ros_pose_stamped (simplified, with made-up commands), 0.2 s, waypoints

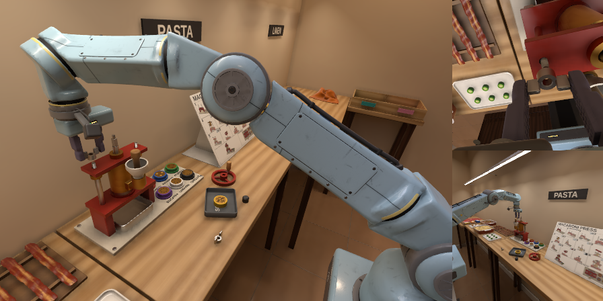R 731 123 252, -1 0 -100, -3 -100 0, 37. Base. Camera 266 385 528, 38 -79 -48, -88 -46 7
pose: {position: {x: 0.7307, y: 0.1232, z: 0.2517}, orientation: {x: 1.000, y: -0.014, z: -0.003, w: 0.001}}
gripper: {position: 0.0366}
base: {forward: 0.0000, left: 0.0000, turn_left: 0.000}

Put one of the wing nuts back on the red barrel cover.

pose: {position: {x: 0.7319, y: 0.1214, z: 0.2454}, orientation: {x: 1.000, y: -0.014, z: -0.003, w: 0.001}}
gripper: {position: 0.0000}
base: {forward: 0.0000, left: 0.0003, turn_left: 0.000}
